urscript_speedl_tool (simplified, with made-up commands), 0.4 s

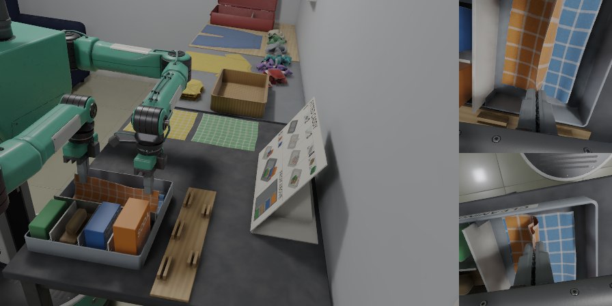R -347 644 819, -1 100 -9, 12 9 99, 2. L -159 644 790, -1 100 -9, 13 9 99, 2. Base. Camera 1523, 6 53 84, 99 -11 0

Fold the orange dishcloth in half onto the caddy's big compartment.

right: speedl(in_tool([0.002, 0.048, 0.035, 0.09, 0.00, 0.00]), a=5)
right: rq_move(255)
left: speedl(in_tool([0.000, 0.047, 0.033, 0.07, 0.00, 0.00]), a=5)
left: rq_move(248)
set_base([0.000, 0.000, 0.000])
